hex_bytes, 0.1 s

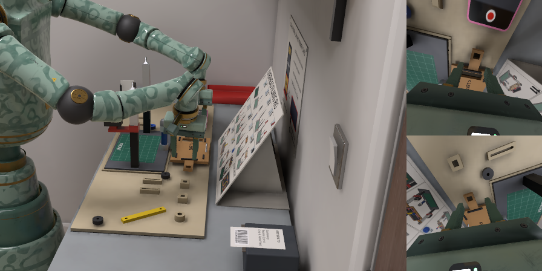R -25 667 1433, 0 98 20, -99 -3 13, 48. L -3 684 1677, -1 98 -20, 100 0 -5, 48. Base. Camera 741, 2 39 92, 100 -4 0

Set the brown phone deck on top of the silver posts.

7BC7DF8467FA7F67AF90980080080080080080090E800800800
